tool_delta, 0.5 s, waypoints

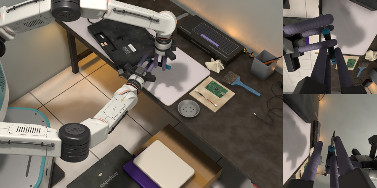R 77 1433 1336, 44 0 90, -73 -59 35, 39. L 120 1426 1300, -1 100 0, 44 0 90, 27. Camera 1582, 2 78 62, 100 -3 0

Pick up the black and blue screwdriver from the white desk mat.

R500500500500500500461 L500499500500500500491
